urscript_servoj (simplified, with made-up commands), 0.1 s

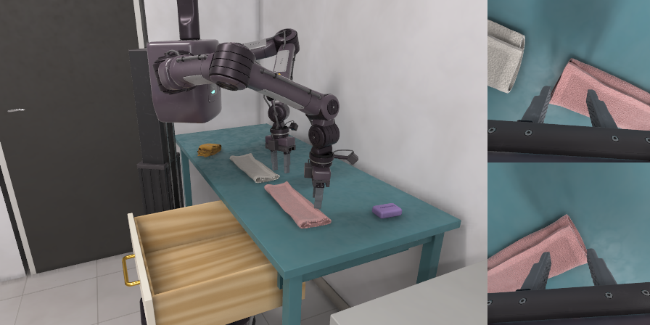R joints 102 43 -125 89 -62 14 -49, 513 -249 906, -4 9 -100, 9 -99 -9, 50. L joints 105 10 -122 111 -54 0 61, 377 -7 905, 5 -8 -100, 79 -61 9, 50. Torso joints 773. Base. Camera 506 -1233 1383, -20 92 -35, 98 21 -3
right: servoj([1.7830, 0.7422, -2.1748, 1.5544, -1.0776, 0.2516, -0.8581])
right: rq_move(139)
left: servoj([1.8318, 0.1695, -2.1289, 1.9376, -0.9350, -0.0004, 1.0561])
left: rq_move(138)
set_torso([0.773])
set_base([0.000, 0.000, 0.0000])

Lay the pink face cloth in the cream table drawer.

right: servoj([1.7772, 0.7533, -2.1909, 1.5499, -1.0548, 0.2669, -1.1434])
left: servoj([1.8559, 0.1627, -2.1811, 1.9594, -0.8564, -0.0174, 0.7896])
set_torso([0.774])
set_base([0.000, 0.000, -0.0001])
